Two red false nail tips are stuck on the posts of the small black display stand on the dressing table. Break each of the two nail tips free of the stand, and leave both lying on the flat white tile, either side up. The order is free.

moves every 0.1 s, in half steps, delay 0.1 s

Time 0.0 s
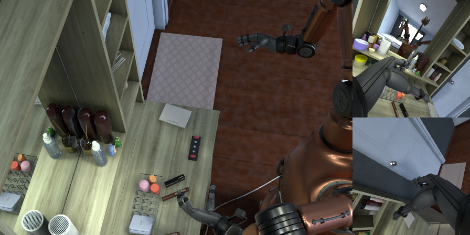C560 R553854523405504468473544586080t513490603i518589604m503590605r489590602e621770509 L507847384481510598598506518081t513510603i518411604m503411605r489410602e554773334

hold
Rm500499500
Ri498500500m500484499r500491501
Ri496500500m500463488r500464495
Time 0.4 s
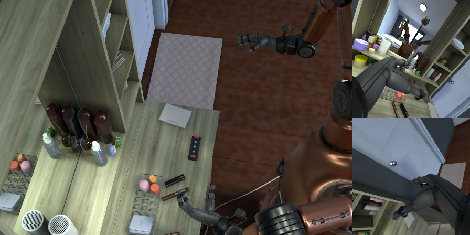C560 R553854523405504468473544586080t513490603i517589604m503585605r489588602e621770509 L507847384481510598598506518081t513510603i518411604m503411605r489410602e554773334

Ri496500500m501453468r502446473
Ri497500500m502465463r502457456
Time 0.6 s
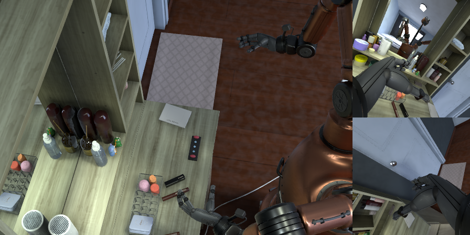C560 R553854523405504468473544586068t513490603i514589604m504552593r489553596e621770509 L507847384481510598598506518081t513510603i518411604m503411605r489410602e554773334

Rr502480461
Rr501497479
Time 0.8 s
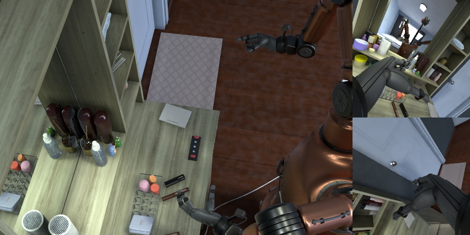C560 R553854523405504468473544586061t513490603i513589604m505537569r491533563e621770509 L507847384481510598598506518081t513510603i518411604m503411605r489410602e554773334

Rm500498494
Rm500500496r500500497
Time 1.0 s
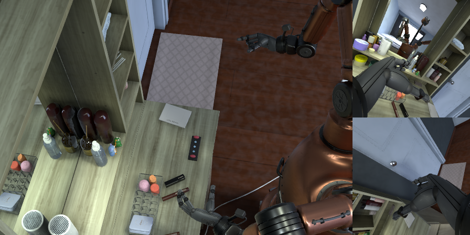C560 R553854523405504468473544586060t513489603i513589604m505537566r492533558e621770509 L507847384481510598598506518081t513510603i518411604m503411605r489410602e554773334

Rm500500497 Lm500501500
Li498500500m500516499r500509501
